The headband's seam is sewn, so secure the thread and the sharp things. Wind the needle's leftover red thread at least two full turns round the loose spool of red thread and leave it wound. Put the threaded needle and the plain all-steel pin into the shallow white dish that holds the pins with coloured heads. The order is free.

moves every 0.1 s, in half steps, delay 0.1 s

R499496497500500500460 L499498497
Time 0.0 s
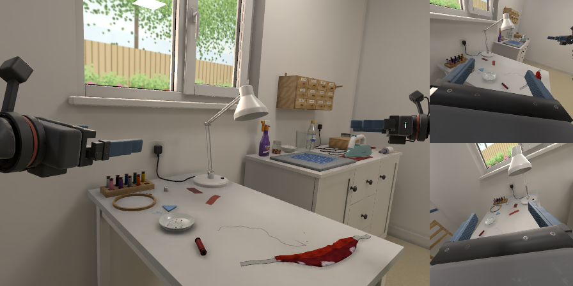C509 R598509435414507551551514585110e675609344 L458515358539507592591509460110e402590217

R495508497495504497460
R489528499487510491460
R482546500479514484460
R479552501474516480460
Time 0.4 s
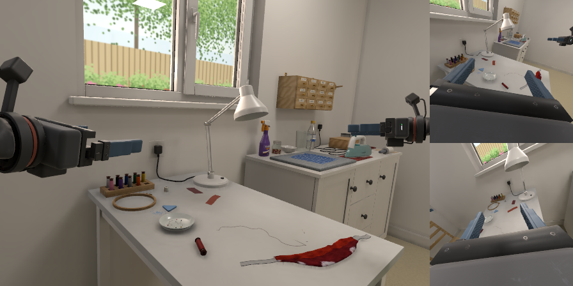C509 R596515435418516555557518580059e678608343 L458515359539507592591509460110e402590217

R478558500473518479460
R479556498473518482477
R479556498473516482500
R479554498472516481500
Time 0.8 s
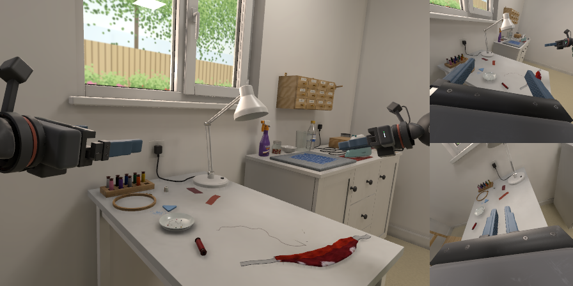C509 R591528436429539559569524568016e685601343 L458515359539507592591509460110e402590217

R479556498472518481500
R479556496474518480500 L500496496
R479556496473518479500
R479554496472516481500
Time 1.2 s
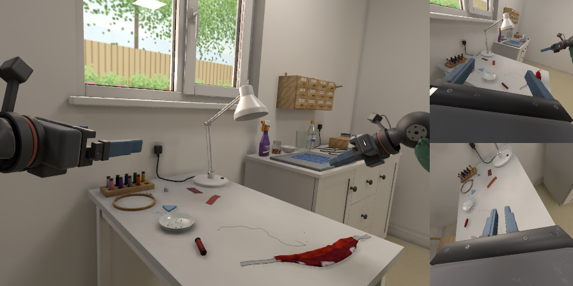C509 R586541436444560557581525553016e691592347 L458515358539507592591509460110e402590217

R481554497473516482500
R480554494473518479500
R480554494473518479500
R480554494472518481500
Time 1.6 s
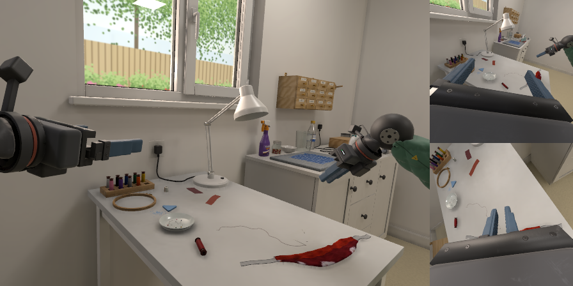C509 R582553436460577550590522537016e693580354 L458515358539507592591509460110e402590217

R481554493473516482500
R481552493473516482500
R481552493472518481500
R481550493472518481500
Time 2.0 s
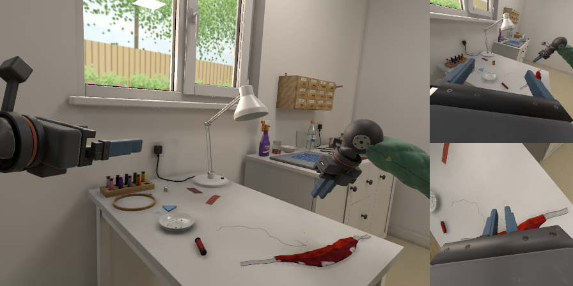C509 R578565435477590537596515522016e692568362 L458515358539507592591509460110e402590217

R481552493472518481500e462474548
R481550493473516482500e459480544
R482544491475514483500e459486540
R484538492479514484500e459492535
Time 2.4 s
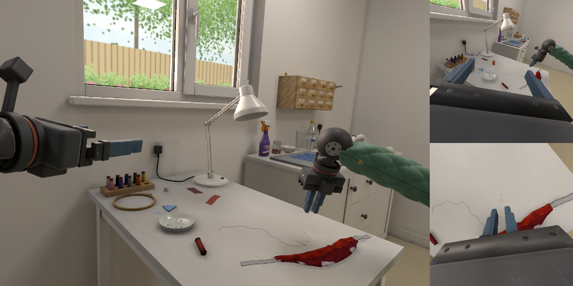C509 R574576434494598520600504508016e686561371 L458515359539507592591509460110e402590217

R488526494485510490500e466502525
hold
R500498496
L502496496
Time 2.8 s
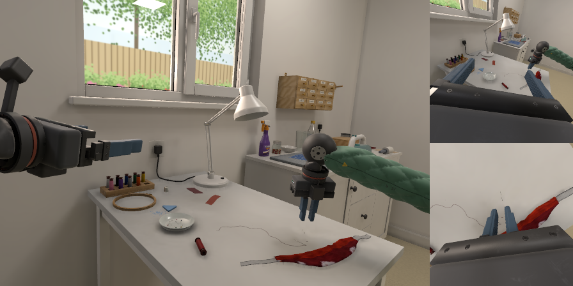C509 R573580433499599514600500503016e683560374 L458515358539507592591509460110e402590217

R501496498
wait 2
R502494496
R502492496
hold
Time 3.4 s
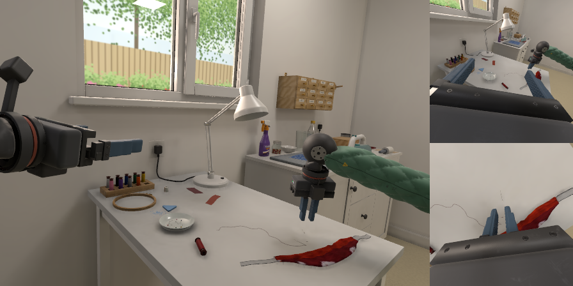C509 R573580433499599514600500503016e683560374 L458515358539507592591509460110e402590217

R499496497
hold
R501500498498500499500
R503516504494500499500e492496507
R503532508489500499500e494490508
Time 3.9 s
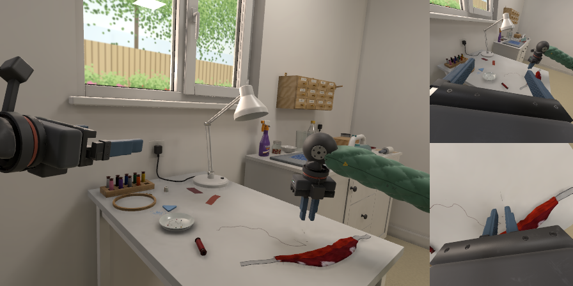C509 R573580433500599513600500503016e683559374 L458515358539507592591509460110e402590217

R503540511485500499500e485506508
R503544508484500501500 L499498497
R502540505487502500500
R501530503
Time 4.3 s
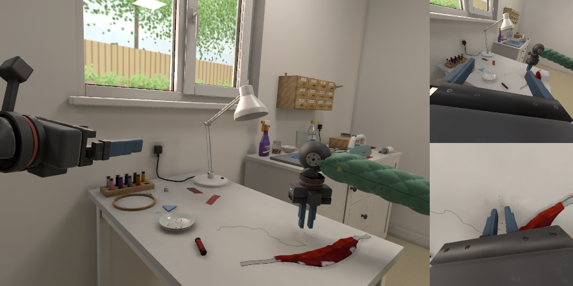C509 R573590436500600502600500503016e681560374 L458515359539507592591509460110e402590217

R500520500498500499500
R501512498
R501512498
hold
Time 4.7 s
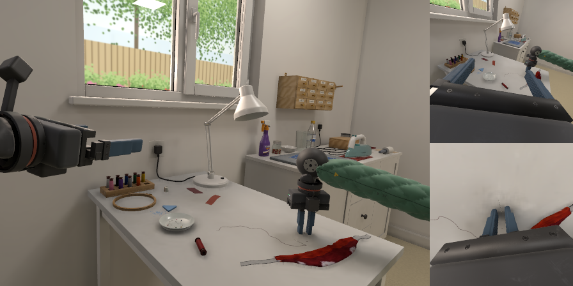C509 R573593436500600500600500503016e681561374 L458515358539507592591509460110e402590217

hold
hold
R501506498500500500484
R501502498
hold
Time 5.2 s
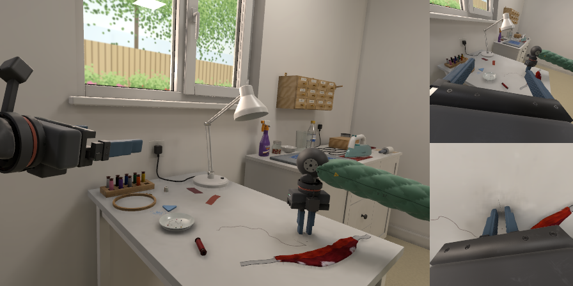C509 R573593436500600500600500503004e681561374 L458515359539507592591509460110e402590217

hold
hold
R500502496
hold
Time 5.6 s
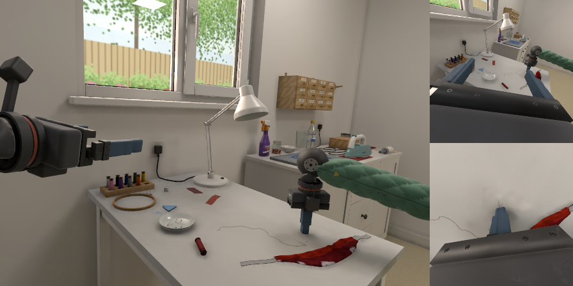C509 R573592436500600500600500503000e681561374 L458515358539507592591509460110e402590217

hold
hold
R500504496500500500513
hold
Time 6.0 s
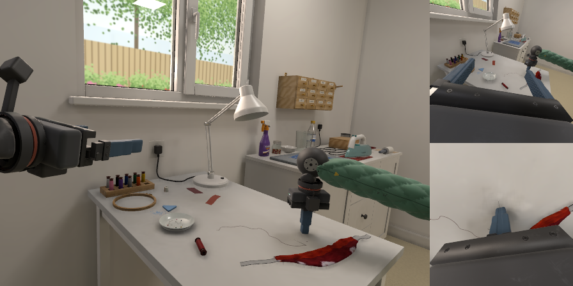C509 R573592436500600500600500503000e681561374 L458515358539507592591509460110e402590217

hold
hold
R501502498
R501504498
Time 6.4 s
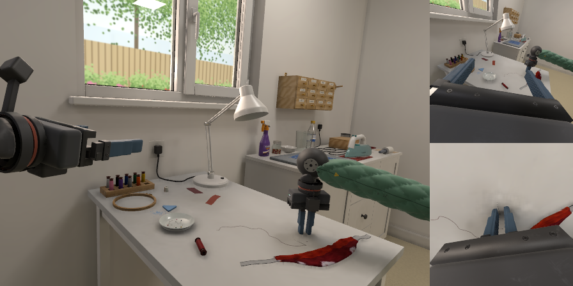C509 R573593436500600500600500503013e681561374 L458515358539507592591509460110e402590217

R501508498
hold
hold
R501508498500500500487
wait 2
R501496498
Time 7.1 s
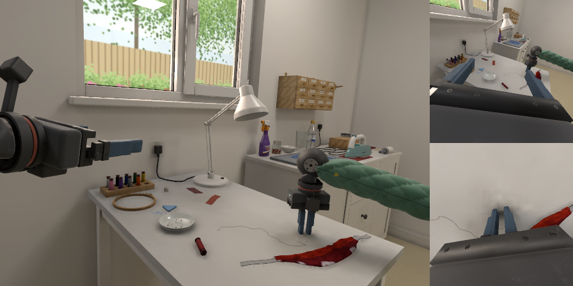C509 R574593436500600500600500503001e681561374 L458515358539507592591509460110e402590217

R500496500500500500506
hold
hold
hold
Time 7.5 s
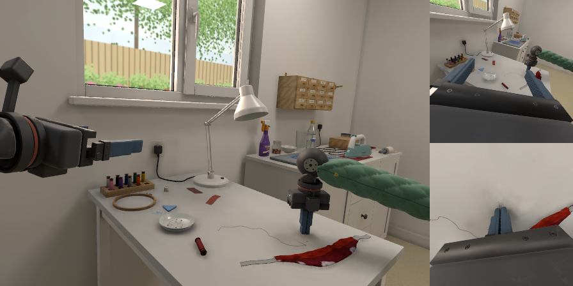C509 R574593436500600500600500503004e681561374 L458515359539507592591509460110e402590217

R499496497502500501495
hold
R500496496500500500500
hold
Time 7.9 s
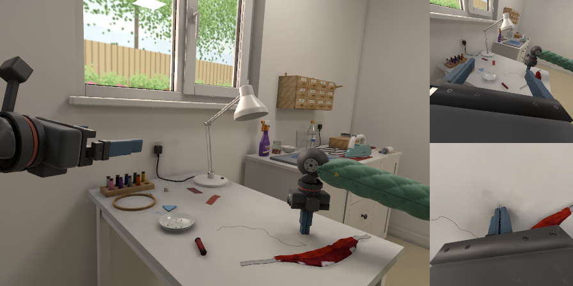C509 R573593436500600500600500503001e681561374 L458515358539507592591509460110e402590217

R501496498
hold
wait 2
R499484497e494490508
R499470497e495472513
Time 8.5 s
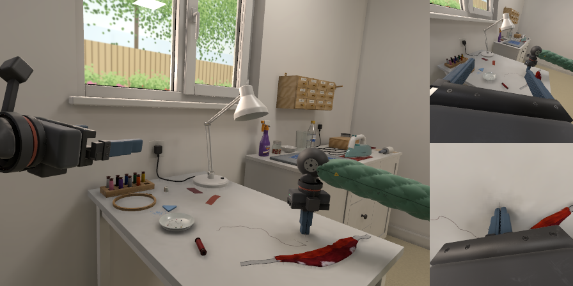C509 R573593436500600500600500503001e681560375 L458515358539507592591509460110e402590217

R494450499e489478517
R481442497502496501500
R456442497504490502500
R430450500506484501500
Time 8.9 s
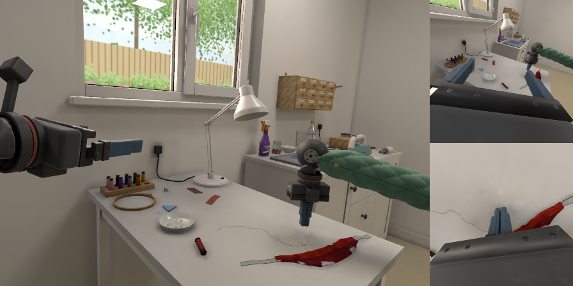C509 R571583436500600501600500505001e678557378 L458515358539507592591509460110e402590217

R409468498508480502500e413528541
R400482497508480502500e423496543 L499498497
R393488498509480505500e421490542
R393492498509480505500e418494541
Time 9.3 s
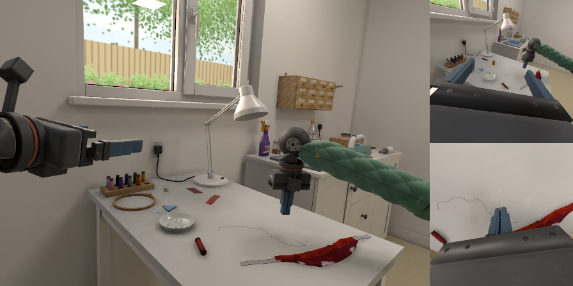C509 R552577436498600506598501519001e662557387 L458515359539507592591509460110e402590217

R395496497510478503500e418498536
R393494498510478503500
R393494498509478505500 L501496498
R395496497507480504500
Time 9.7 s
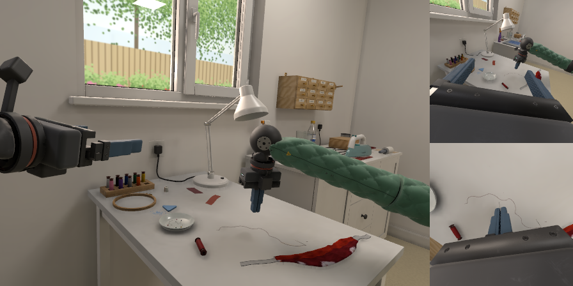C509 R527577436494599512593501535001e645558393 L458515359539507592591509460110e402590217

R393494498509480505500
R397494498509480505500
R400496497510480503500
R404498497508482502500
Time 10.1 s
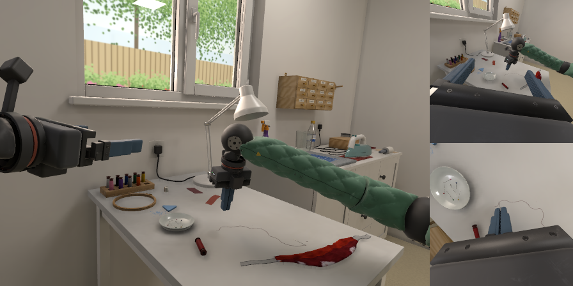C509 R507577437490598515588502547001e626561397 L458515359539507592591509460110e402590217

R410502496507482504500
R420504499507484504500
R433510499505488503500
R445514496504490502500
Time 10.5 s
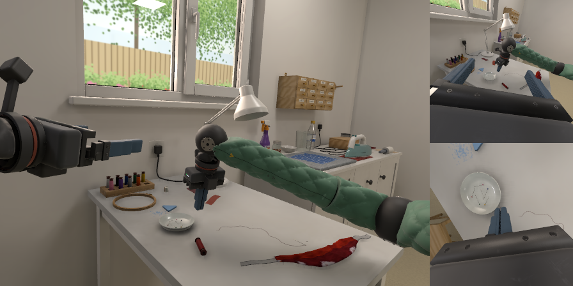C509 R489578436487597519582500558001e612562398 L458515359539507592591509460110e402590217

R458518498504494502500
R468516497
R483508498
hold
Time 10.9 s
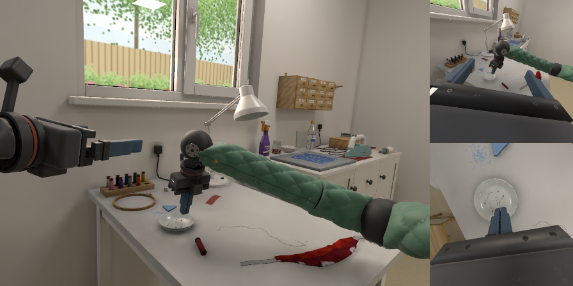C509 R480582436485597519579500561001e606563397 L458515359539507592591509460110e402590217

hold
R501496498
R499500497
R496510498
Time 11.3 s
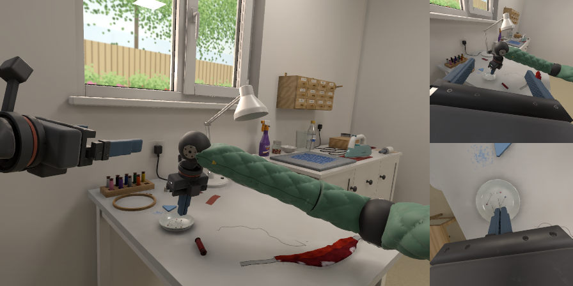C509 R480582436485597520580500561001e606563397 L458515359539507592591509460110e402590217

R492520498
R489524499
R490524497
R494520499
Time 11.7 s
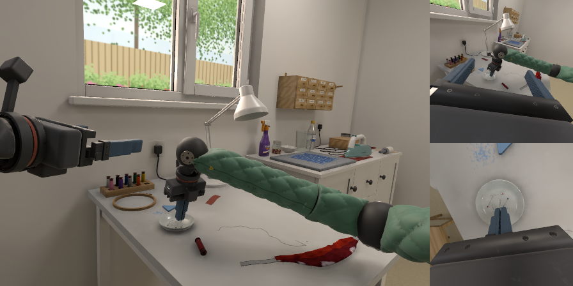C509 R478588436485597520580500561001e605565396 L458515359539507592591509460110e402590217

R496514498500498500500
hold
R499498497
hold
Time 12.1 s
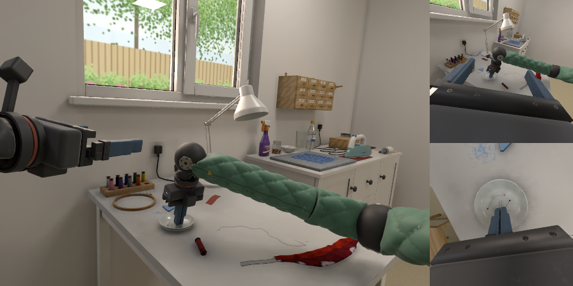C509 R477590436485597519579500561001e605566396 L458515359539507592591509460110e402590217

hold
hold
hold
R499496497
hold
hold
hold
R501496498500500500515
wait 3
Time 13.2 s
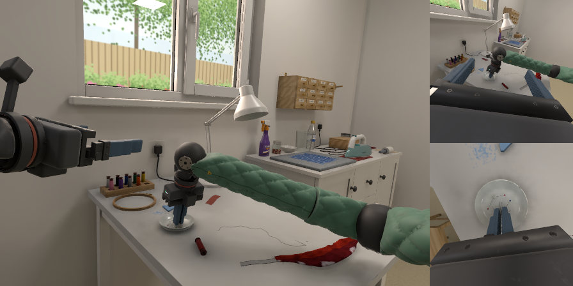C509 R477590436485597519579500561016e605566396 L458515359539507592591509460110e402590217

hold
hold
R499482497 L509510505496496500460
R502466496 L518524514489492499460
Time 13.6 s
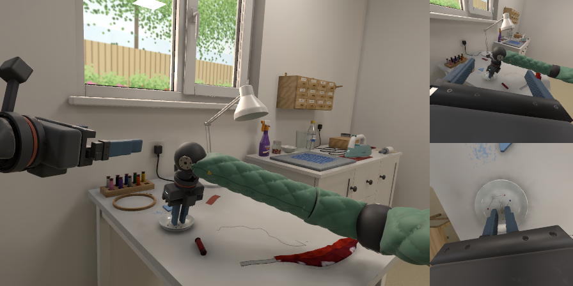C509 R477590436485597519579500561016e605566396 L458515359539507592591509460110e403590218

R509448496 L526536525482488500460
R522440493 L530540529479486501460
R547442488499500497500 L535546532476484499470
R575454482 L538552536473482500500
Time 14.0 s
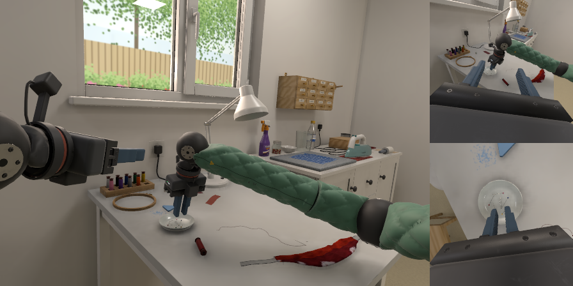C509 R482578435485597519579500561016e608561398 L465525366530521593595503469040e407592227

R593474478496498498500 L540554536473480500500
R602488477496498498500 L540556536473480500500
R606496474497498496500 L538556536473480500500
R606498474497498496500 L536556535473480500500
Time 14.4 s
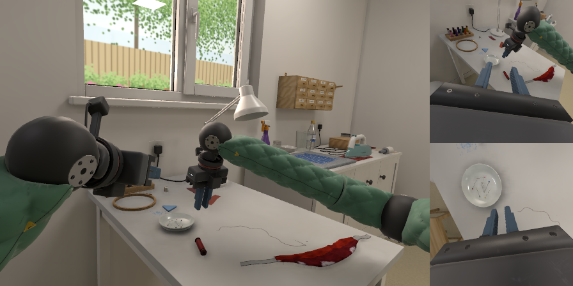C509 R503575431487598518578499562016e628560397 L473537374517539590598498483040e413593240

R606498474496498498500 L537554533473482500500
R604500473495498497500 L535554532473482500500
R603498475 L536552530473482500500
R603498475497498496500 L538554531473482500500
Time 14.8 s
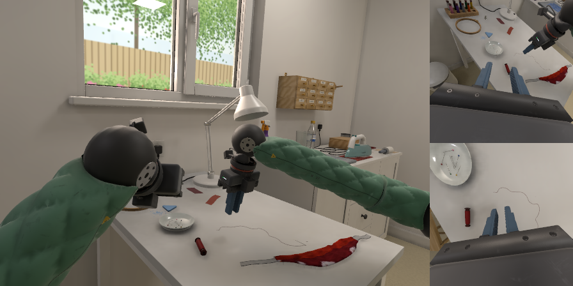C509 R525576426488598515577500563016e650556392 L480550381506556583600495497040e420593253

R605498476497498496500 L540552532473482500500
R603498475496498498500 L537552533473480500500
R601498476496498498500 L538554531473480500500
R595498477496498498500 L537552528475482500500e530472559
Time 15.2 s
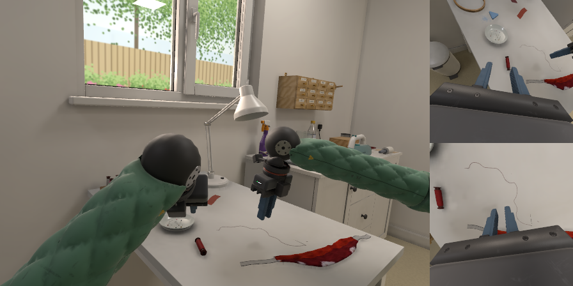C509 R544576422489598514577500564016e672547384 L488560388497569572599495510040e429591266

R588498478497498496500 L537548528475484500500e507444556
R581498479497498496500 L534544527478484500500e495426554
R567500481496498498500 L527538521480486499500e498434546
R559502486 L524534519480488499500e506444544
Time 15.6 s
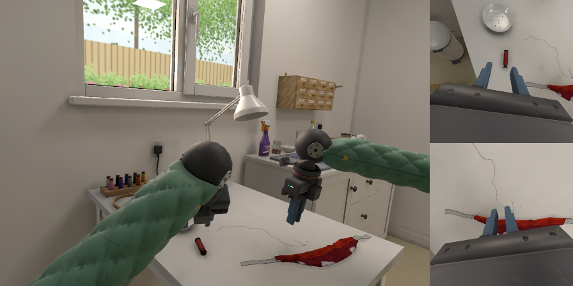C509 R562576418491599512576499566016e689536376 L495571394489581558597498522040e428579276

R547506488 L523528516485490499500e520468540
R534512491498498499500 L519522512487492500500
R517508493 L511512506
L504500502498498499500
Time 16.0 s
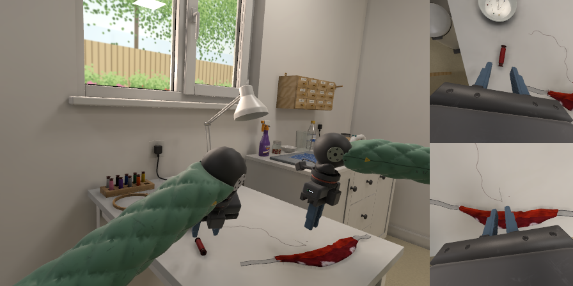C509 R571579416491599510575500566016e695529371 L499577398485587548596500529040e431574282

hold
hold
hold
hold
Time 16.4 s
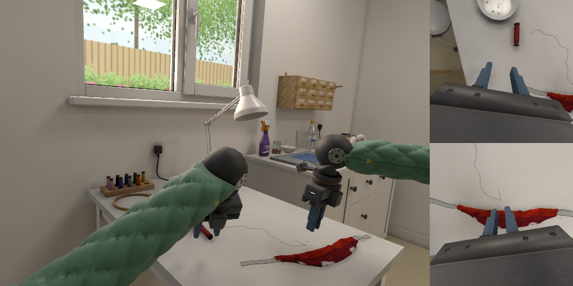C509 R571579416491599510575500566016e696529371 L499577398485587548596500530040e432574282

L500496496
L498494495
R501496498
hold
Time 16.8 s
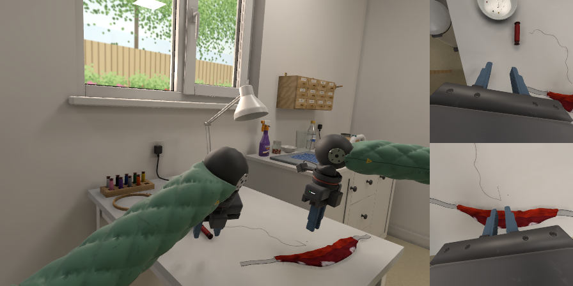C509 R571579416491599510575500566016e696529371 L499577398485587548595500530040e431574282

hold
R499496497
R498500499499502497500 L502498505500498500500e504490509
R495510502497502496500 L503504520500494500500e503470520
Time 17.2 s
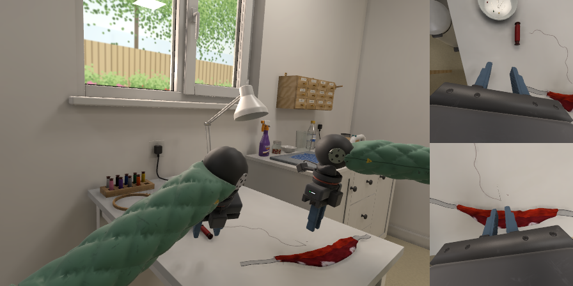C509 R571579416491599510575500566016e695530371 L499577398485587548595500530040e431574282

R491520504494502495500 L503510538500490500500e511462531
R490528506490500493500 L504516554500486500500e530476538
R490530506491500491500 L504518561500484500500
R494528503491502491500 L507520560500482500500
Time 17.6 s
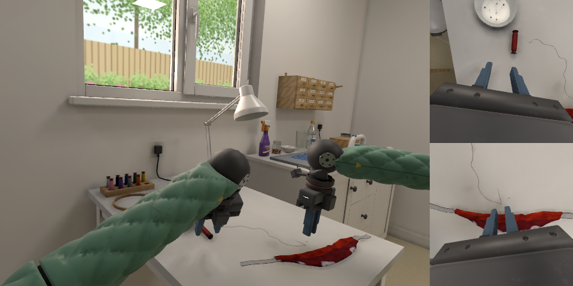C509 R569586418497600504576500565016e690536374 L500581411480587545591500540040e436568289

R495524502492502494500 L505518555502484501500
R496520500496502495500 L505520546502490501500
R496518498 L504522536502494501500
R498516499 L501524523
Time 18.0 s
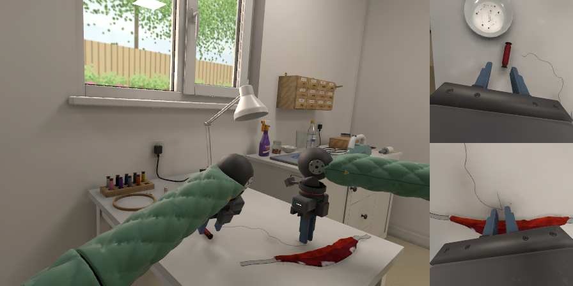C509 R568590419500600500576500564016e687540376 L501586420476587544589501547040e443567295

R498512499 L500522513
R499508497 L500518504
L500512500
R501500498 L499506497
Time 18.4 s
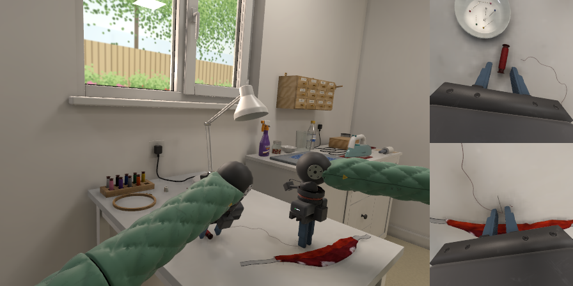C509 R568593419500600501576500564016e687541376 L501590422476587544588500547040e445569295

hold
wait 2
R501500498500500500484 L501496498500500500460
hold
hold
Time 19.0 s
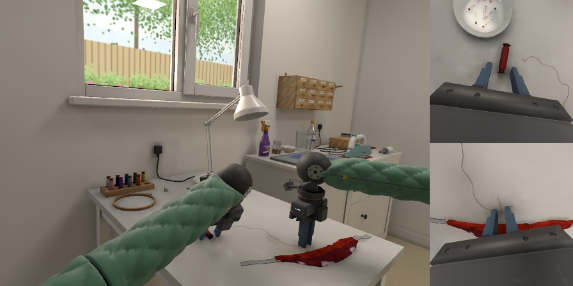C509 R568593419500600500577500564016e687540376 L501591422476587544588500547032e445569295

hold
hold
hold
hold
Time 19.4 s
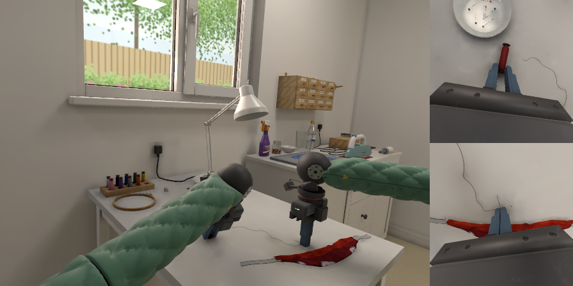C509 R568593419500600500576500564000e687540376 L501591422476587544588501547016e445569295

hold
hold
hold
hold
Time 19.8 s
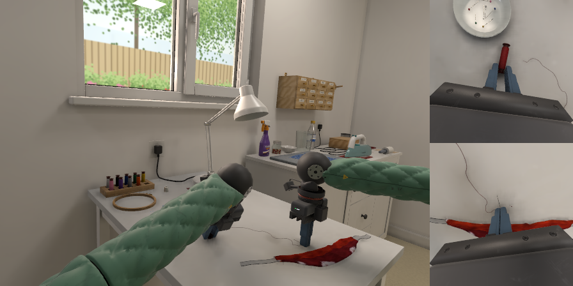C509 R568593419500600500576500564000e687540376 L501591422476587544588501547016e445569295

R499488497 L499484497
R499474497 L499468497
R499452497 L500452496503504499500
R495436497499498502500 L503444495505510498500
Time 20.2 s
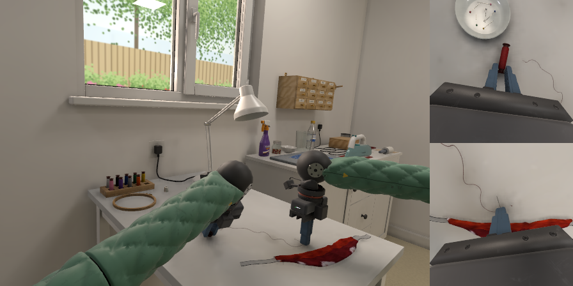C509 R568590419500600500576500564000e687540376 L501587422476587544588500547016e444567296

R483422498496492512500 L502438492507520499500
R470418500493484521500 L506442489509530500500
R456416502492480528500 L508444484512534499500
R444420503490480528500 L509446478513534498500
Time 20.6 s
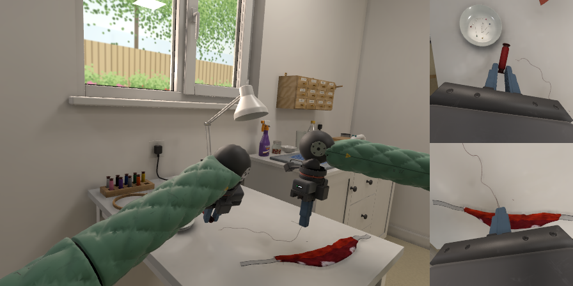C509 R564574419490599497571510570000e685538378 L502576420485584552595498531016e438563293

R433430503489480530500 L508448475513534498500
R427438505491480531500 L509450471512534499500
R420440506491478531500 L511450465512536499500
R419442508491478531500 L511454461512536499500e472510472
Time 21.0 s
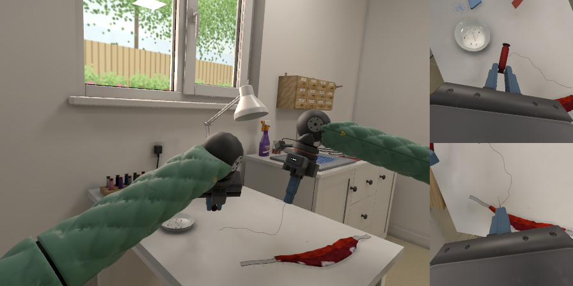C509 R549560421470594486555529578000e676543383 L504565415499579562600496506016e429562286

R419446505491480531500 L513458462512534499500
R419446505491480531500 L513458457513534498500
R419446505491480531500 L513458457513534498500
R418446502491480531500 L514460456512536499500
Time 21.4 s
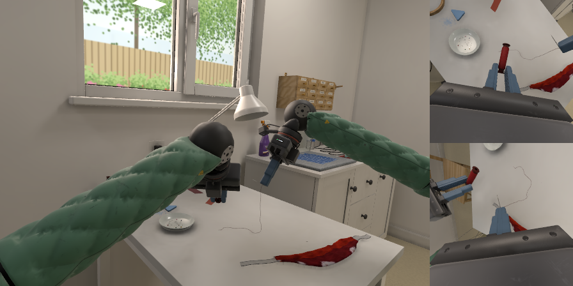C509 R530548422451583472532547582000e662551389 L507556406518572567597496478016e423563279

R420450499491480529500 L517460459512536499500
R422454493491482529500 L522456462512534499500
R432464483493484526500 L524454472510534498500
R443476475493486521500 L529454483510532498500
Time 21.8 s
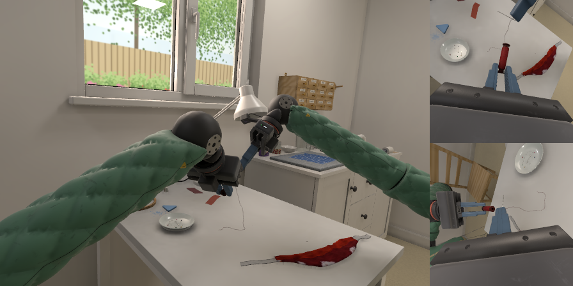C509 R516540422441571461512556582000e647557393 L511549399533568566590498457016e418562275

R457490466495490513500 L530462502508524497500
R470502466 L526474516505514498500
R485504476 L515484515
R497500489
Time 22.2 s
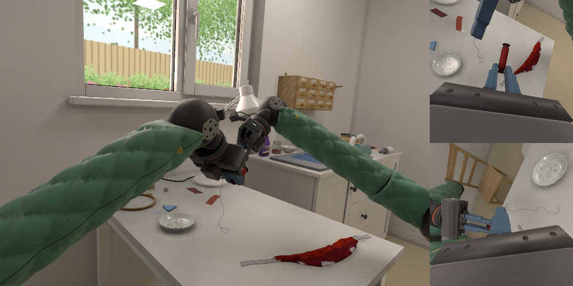C509 R507539416438565455503559581000e642561393 L516542400543564563583500444016e420560278

hold
hold
R499496497499500502500
hold
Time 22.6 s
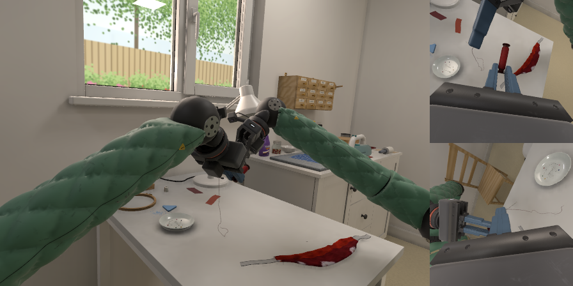C509 R507539416438565455503559581000e642561393 L516542401543564563583500444016e420560278

hold
L502498496
hold
hold
